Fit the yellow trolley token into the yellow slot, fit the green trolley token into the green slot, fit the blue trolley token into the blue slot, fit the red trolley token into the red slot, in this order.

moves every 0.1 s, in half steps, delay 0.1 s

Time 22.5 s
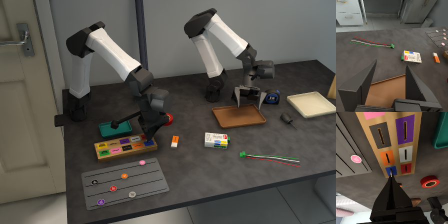C537 R494703474532594510466501594001 L587686500486560421402501519075

R508518498
R508516498502498499500
R505512496
hold
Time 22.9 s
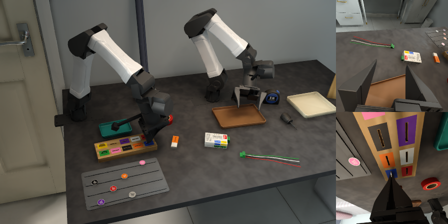C537 R494705474530595512465500594001 L587686500486560421402501519075

hold
R504506499502500499517
R504502499
hold
hold
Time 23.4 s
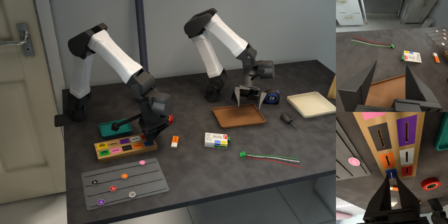C537 R494705474530595512465500594018 L587686500486560421402501519075

hold
R504502499500500500500
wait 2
R501478498499500498500 L481500493496510493460
R501458496499500496500 L460498484491524484460
R496452487 L434498471486540473460
R490458472496500495515 L416496461484550465464
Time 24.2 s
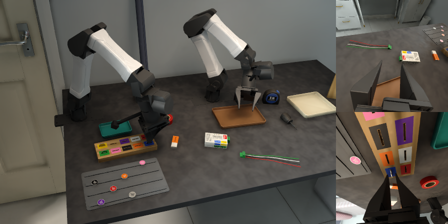C537 R494702474530595512465499594018 L582685498482558421404509528038

R477472446498500494500 L406494456483556461500
R462484425499500496500 L405492450480560458500
R454490409 L402490449476562459500
R452498405 L402490449475560461500
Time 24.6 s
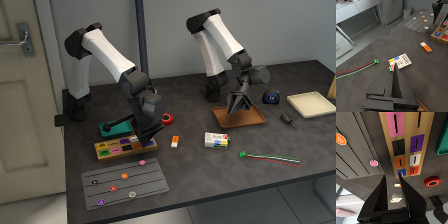C537 R487698462531594510466502594033 L564684489466555424427536559013

R449506402501498498500 L402486447471560463500
R446508403 L403484444467558464500
R445506401501500498500 L401484445465558466500
R449506400 L399486445466558468500
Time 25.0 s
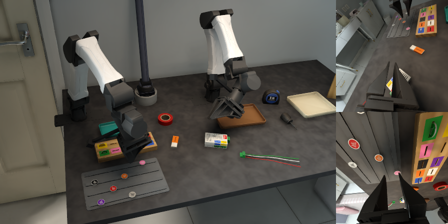C537 R477699443532594509466503594033 L545682479449552431466561571013

R453512407501502498500 L394488447463560471500
R459522422 L393488451462560475500
R467538443503500497500 L392492456462560477500
R479552462503500495500 L394496457463560479500
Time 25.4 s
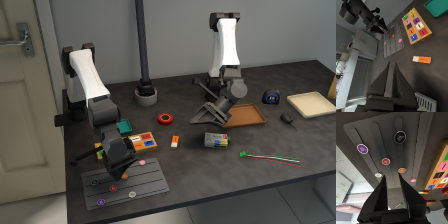C537 R469701425534594507467505594033 L524680470432547444506580560013

R488546479 L392496456462560482500
R495534491 L394496455460558484500
R498524501502498499500 L395496459459556489500
L395500459460556491500
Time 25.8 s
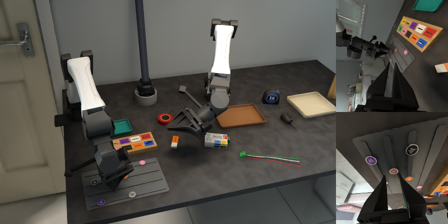C537 R466707421535593506467506594033 L504679461419543460535590527013

L395502461460556492500
L400504464462554492500
L420506475471542494500
L444506485482530495500
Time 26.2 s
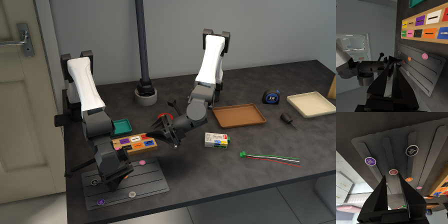C537 R466707421535593507467506594033 L486678452411539478543590487013

L470508496493518498500
hold
L492510502
hold
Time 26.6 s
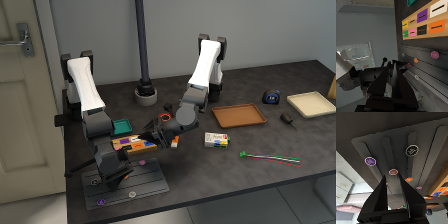C537 R466707421535593507467506594033 L481678450409539484542588478013

hold
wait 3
R507516502503498495500
R513518503504498493500
R510528506507498496500
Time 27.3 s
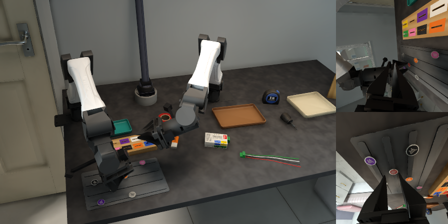C537 R467707421537593507467506594033 L481678450409539484542588478013

R502536508508498500496
R500534506508498500500
R501524504506498500500
R503522503
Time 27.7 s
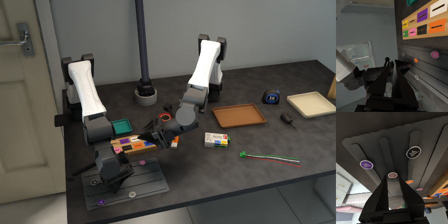C537 R467710422537592510467503594029 L481678450409539484542588478013

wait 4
R499520504506504500500
R500518506507508502500
hold
R498518507
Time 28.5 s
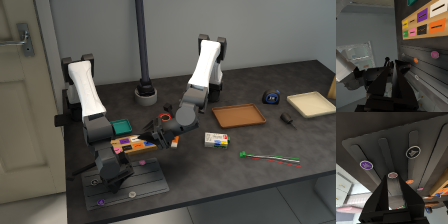C537 R468710422537593510469502595029 L481678450409539484542588478013

hold
hold
R499512504504502501497
R499506502502502499500
R501506504502500499497
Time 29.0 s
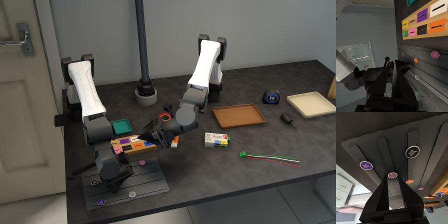C537 R467710422537593510470502595026 L481678450409539484542588478013

R503506503502500499497
R501506502502500499497
R500506500500502500497
hold
R500506500502502499497
hold
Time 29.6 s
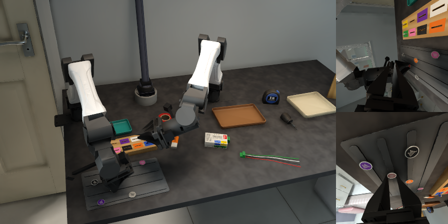C537 R467710422537593510470502595022 L481678450409539484542588478013

R502506501
R502506501500500500500
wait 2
R499482498499500498500
R499460498497502497500
R499452504494504493500
R493450510493510490500 L493508504
R477444529493518481500 L482512503502502499500
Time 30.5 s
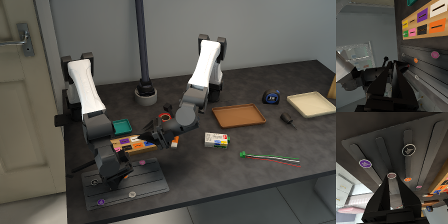C537 R467707423537592509471502596022 L481678450409539484542588478013

R463438546493524475500 L468518503502500499500
R451444562492530471500 L445518505500498500500
R447456569491532469500 L429516507498498501500
R445468578493532469500 L422520512
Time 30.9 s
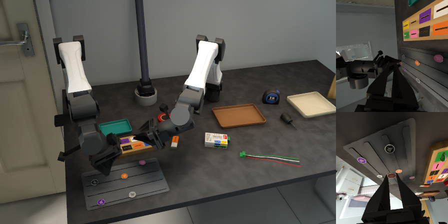C537 R460697431550587499486509599022 L476679451409539483542588478013

R444472580493532467500 L418528513
R444472580493532469500 L418528511
R445474578493532469500 L419522508
R460482565495524476500 L435514506
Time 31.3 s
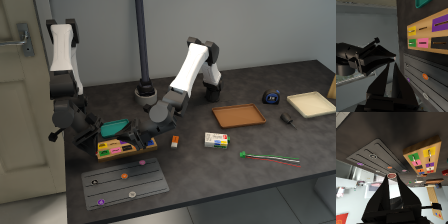C537 R448691446564575482510515598022 L461682454410540484542588478013

R475490551499516482500 L451508501
R486496531 L468504499
hold
L491506496
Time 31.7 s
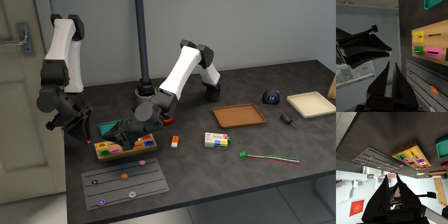C537 R441688455569567473524515596022 L452684455410539483542588478013

hold
hold
R502502508501500498500
hold
R502500508
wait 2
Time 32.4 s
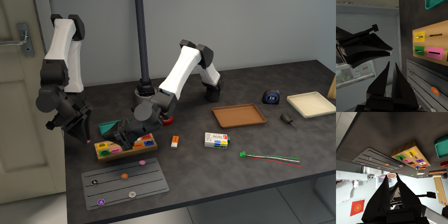C537 R441688455569567472524515596022 L452683455409539483542588478013

hold
L484508496
L476510496
L463512496
L453516497
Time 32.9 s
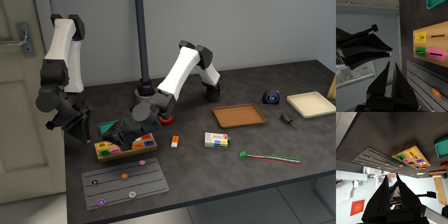C537 R441688455569567472524515596022 L450684455410539484542588478013

L447518496
L448520498500500500500
L454518498
L462516498501498502500
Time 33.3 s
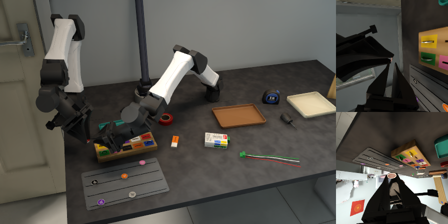C537 R441688455569567472524515596022 L441686455409539484542588477013

L473514499501498502500
L479514500
hold
hold
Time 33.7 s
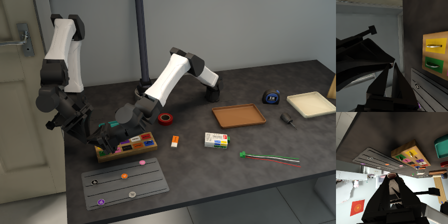C537 R441688455569567472524515596022 L437688455409539483542588478013

hold
L494504500500500500487
L496502499
hold
L494502502
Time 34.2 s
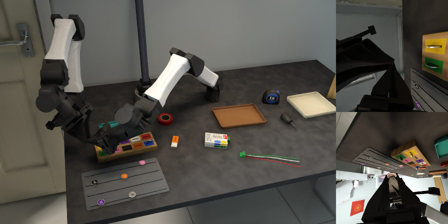C537 R441688455569567472524515596022 L438688455409539483542588478002

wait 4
R502500506
R501498504500500500509
hold
hold
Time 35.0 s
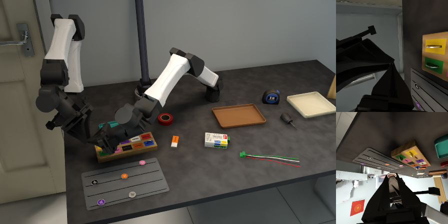C537 R441688455569567473524515596024 L438688455409539483542588478001

hold
R499498502 L498500501
R492494502 L508494500498502501500
R485490504498500499500 L520488505497504497500
R466486505498500499500 L538486516493510490500
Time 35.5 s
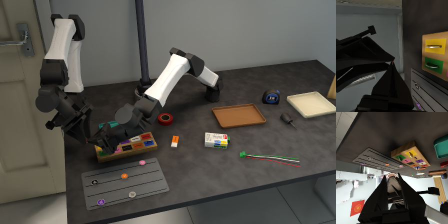C537 R440689456569567473524514596031 L438688455409539483542588477001

R452482505 L557484524484516482500
R438476507 L567480525474522474500
R428474510500500500500 L572478527466526468500
R422474510 L574486540467530464500
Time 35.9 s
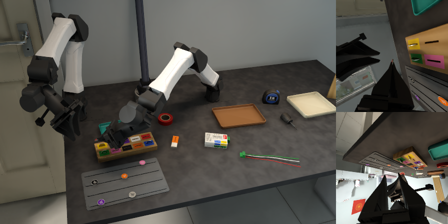C537 R429686457569567472524516596031 L448689460415551489551577462001

R426478510502498501500 L572492548469532463500
R442482508 L575494543469532463500
R456484506 L577494543466534462500
R474490503 L576494547466534462500
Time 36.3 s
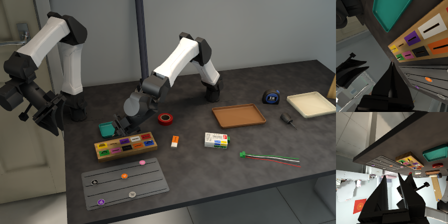C537 R416683459568568473524515596031 L462690468429570494557553437001

L574496550469534463500
L574498550469534463500
R496498499 L573500544469532463500
L567502537469530465500
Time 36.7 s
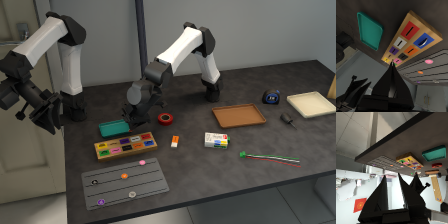C537 R415682460568568473524515596031 L476692476447584492549523416001

L554508528470528469500
L538522523476524474500
L521536515482518480500
L508538506488512487500
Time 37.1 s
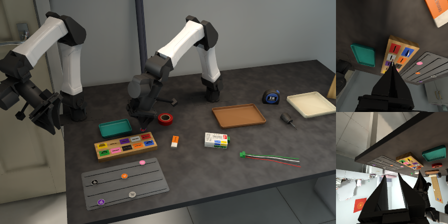C537 R415682460568568473524515596031 L486696481463592485536500407001

R496498499 L501528502493506491500
L498516499
hold
L499514502
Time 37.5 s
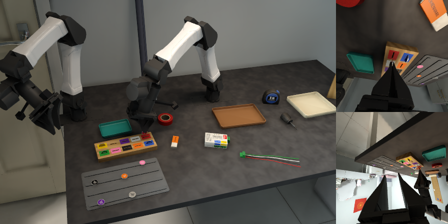C537 R415682460568568473524515596031 L486700481466593483533495406001

hold
hold
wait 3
L500514500501504496500
L502518499501506496500
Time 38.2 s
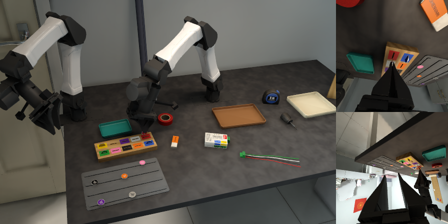C537 R415682460568568473524515596031 L486700481466593483533495406001

L502520501
L501518504501504496500
L508522506504502493500
L515526508506500490500
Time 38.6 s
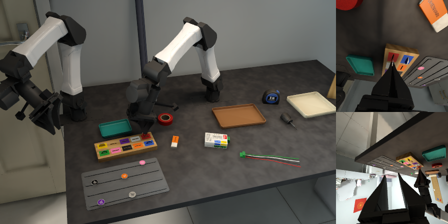C537 R415682460568568473524515596031 L487702481467593484531495405001

L513526509506500490500
L508526506506500490500
L508524506
hold
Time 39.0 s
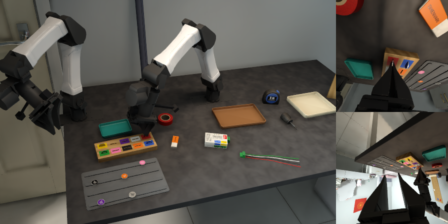C537 R415682460568568473524515596031 L488705482471595486531496405001

hold
hold
L503506503501500498517
L502504501
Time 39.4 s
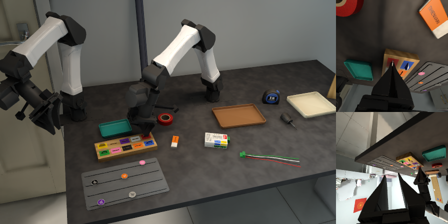C537 R415682460568568473524515596031 L488705482471595486531496405001

L501504502
hold
hold
hold
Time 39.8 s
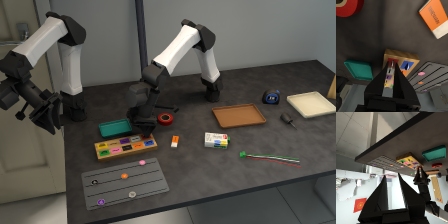C537 R415682460568568473524515596031 L488705482471595486531496405018

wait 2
L500480500498500501500
L501456498
L506446498499502502500
L513444501497502503540
L530436502497500505540
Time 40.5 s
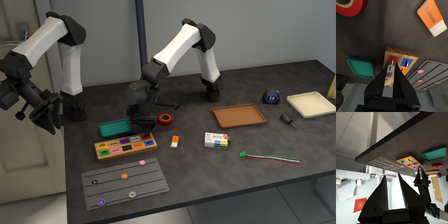C537 R415682460568568473524515596031 L489701482472595487531496405018

L546426502497500503540
L571430507499500502531
L585444515502500499500
L595454519
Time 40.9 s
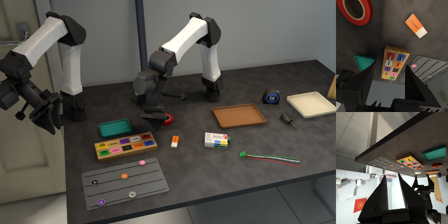C537 R415682460568568473524515596031 L497691483471595486531496405075

L591460522
L574468519
L554476516
L530486512502502499500
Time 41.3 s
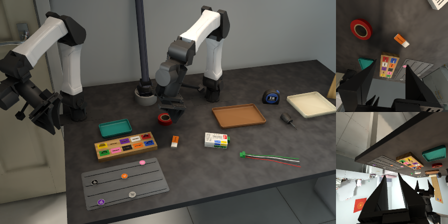C537 R415682460568568473524515596031 L513683485472595486531496405075

L515492510
hold
hold
hold
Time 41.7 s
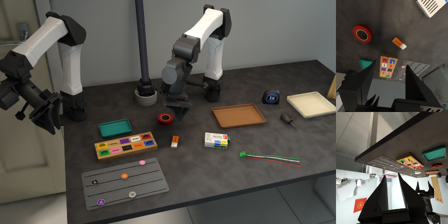C537 R415682460568568473524515596031 L516682486472595487531496405075

hold
hold
hold
hold
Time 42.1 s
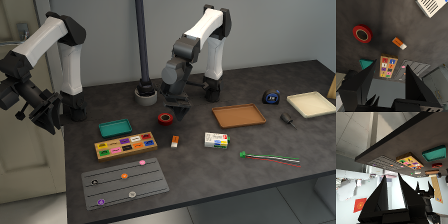C537 R415682460568568473524515596031 L516682486472595487531496405075

hold
hold
hold
hold
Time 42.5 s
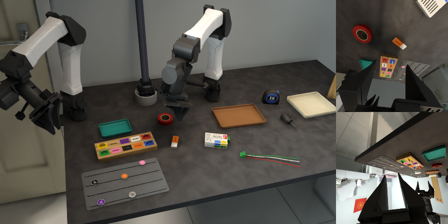C537 R415682460568568473524515596031 L516682486472595487531496405075

done
